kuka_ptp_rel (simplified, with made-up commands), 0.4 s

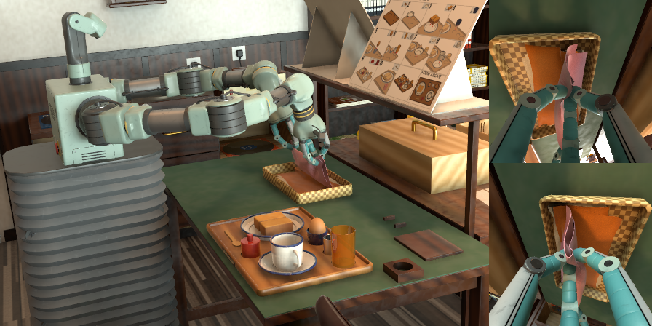R joints 97 47 -93 79 -114 87 40, 641 -307 113, 32 14 -94, -82 54 -19, 0, tips 0 -6 148, 8 7 148, -7 2 148. L joints 93 -9 -83 48 -131 94 57, 649 -127 113, 31 -16 -94, 85 49 20, 0, tips 0 5 148, 9 -8 148, -6 -3 148. Torso joints 243. Base. Camera -202 -2000 702, 32 90 -30, 93 -36 -6

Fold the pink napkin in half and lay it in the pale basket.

R: PTP_REL {A1 -0.02, A2 0.08, A3 0.01, A4 0.18, A5 -0.04, A6 -0.02, A7 0.11}
L: PTP_REL {A1 0.04, A2 0.06, A3 0.03, A4 -0.03, A5 0.17, A6 0.09, A7 -0.12}
L: GRIP(9.1)
